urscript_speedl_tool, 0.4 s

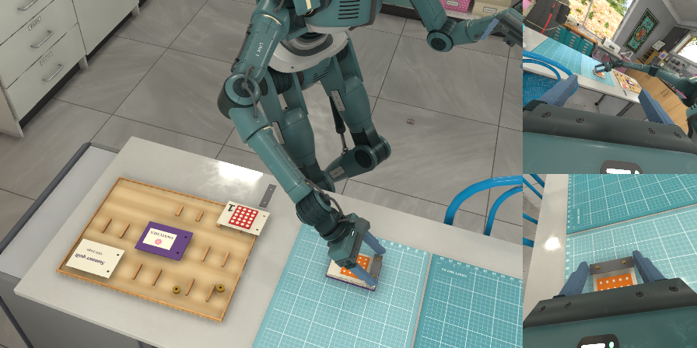R 263 1089 718, 70 66 -26, -34 0 -94, 79. L 623 848 1210, -61 7 -79, -76 -32 56, 110. Base. Camera 1136, 0 74 67, 100 0 0

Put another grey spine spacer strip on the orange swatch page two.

speedl(in_tool([-0.006, 0.000, 0.005, 0.00, 0.00, 0.00]), a=5) # right
rq_move(88) # right
speedl(in_tool([0.000, 0.000, 0.000, 0.00, 0.00, 0.00]), a=5) # left
rq_move(0) # left
set_base([0.000, 0.000, 0.000])
